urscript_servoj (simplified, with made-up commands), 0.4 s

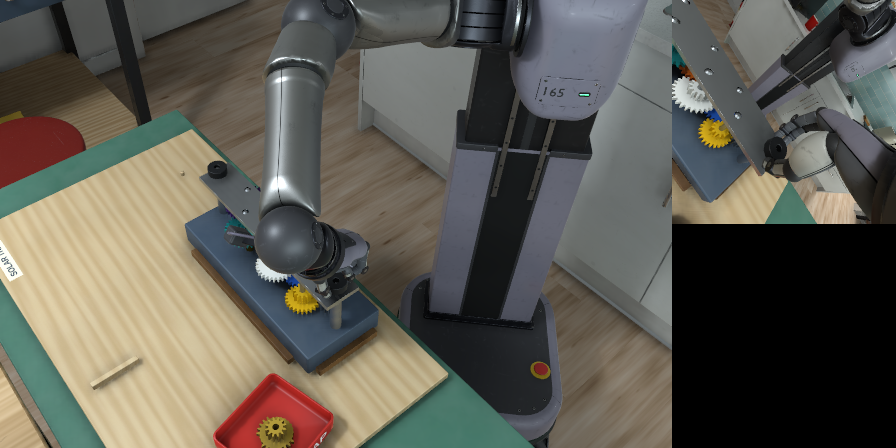R joints 117 47 40 67 -39 -102 -144, 456 -306 1012, 0 0 -100, -86 51 0, 27, tips 13 19 104, 20 58 106, 5 58 105, -9 34 55. Torso joints 816. Base. Camera 1011 -240 1730, -67 -8 -74, -13 99 1
servoj([2.0508, 0.8288, 0.7040, 1.1699, -0.6758, -1.7870, -2.5048])
rq_move(171)
set_thumb([0.013, 0.019, 0.104])
set_index([0.020, 0.058, 0.106])
set_middle([0.005, 0.058, 0.105])
set_ring([-0.009, 0.034, 0.055])
set_torso([0.816])
set_base([0.000, 0.000, 0.0000])

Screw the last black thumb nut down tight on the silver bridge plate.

servoj([2.0560, 0.8492, 0.6994, 1.1727, -0.6437, -1.7586, -2.4340])
rq_move(225)
set_thumb([0.013, 0.027, 0.103])
set_index([0.019, 0.053, 0.104])
set_middle([0.005, 0.054, 0.104])
set_ring([-0.009, 0.034, 0.054])
set_base([0.000, 0.000, -0.0002])
